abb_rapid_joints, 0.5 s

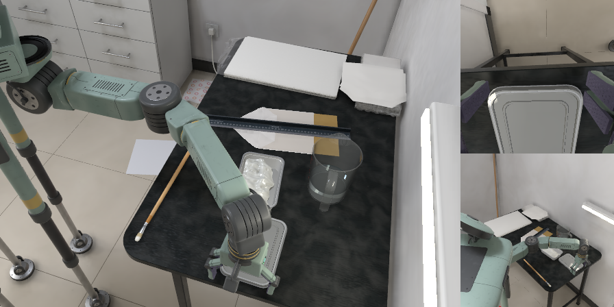R joints 41 95 91 51 85 92 46, 494 -622 15, 0 0 -100, -67 74 0, 117. Torso joints 534. Camera 296 -942 828, 31 60 -73, 89 -46 1
MoveAbsJ [40.9,95.0,91.0,51.3,85.4,92.4,45.8], vmax, fine, tool0;
g_MoveTo 116.5;
Set_torso [533.7];

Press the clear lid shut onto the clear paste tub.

MoveAbsJ [39.2,101.0,90.0,51.9,83.6,99.3,43.5], vmax, fine, tool0;
g_MoveTo 108.9;
